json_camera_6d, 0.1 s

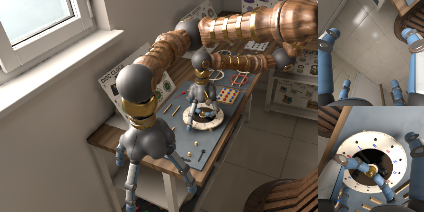R 207 40 1308, 12 80 58, -77 -30 56, 20, tips 0 -20 163, 116 0 177, 0 20 162, -116 0 177. L -14 179 738, 11 80 59, 48 -56 67, 195, tips 0 110 179, 110 0 179, 0 -110 179, -110 0 179. Camera 867, -11 -80 -59
{"right": {"position": [0.207, 0.040, 1.308], "rotation": [-0.627, 0.514, -0.585, -0.771, -0.298, 0.563], "gripper": 0.020, "thumb": [0.000, -0.020, 0.163], "index": [0.116, 0.000, 0.177], "middle": [0.000, 0.020, 0.162], "ring": [-0.116, 0.000, 0.177]}, "left": {"position": [-0.014, 0.179, 0.738], "rotation": [-0.871, -0.204, 0.447, 0.478, -0.564, 0.674], "gripper": 0.195, "thumb": [0.000, 0.110, 0.179], "index": [0.110, 0.000, 0.179], "middle": [0.000, -0.110, 0.179], "ring": [-0.110, 0.000, 0.179]}}

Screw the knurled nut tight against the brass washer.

{"right": {"position": [0.208, 0.040, 1.308], "rotation": [-0.905, 0.326, -0.273, -0.411, -0.505, 0.759], "gripper": 0.006, "thumb": [0.000, -0.015, 0.159], "index": [0.117, 0.000, 0.176], "middle": [-0.001, 0.013, 0.158], "ring": [-0.115, 0.000, 0.177]}, "left": {"position": [-0.014, 0.179, 0.738], "rotation": [-0.871, -0.205, 0.447, 0.478, -0.563, 0.674], "gripper": 0.195, "thumb": [0.000, 0.110, 0.179], "index": [0.110, 0.000, 0.179], "middle": [0.000, -0.110, 0.179], "ring": [-0.110, 0.000, 0.179]}}
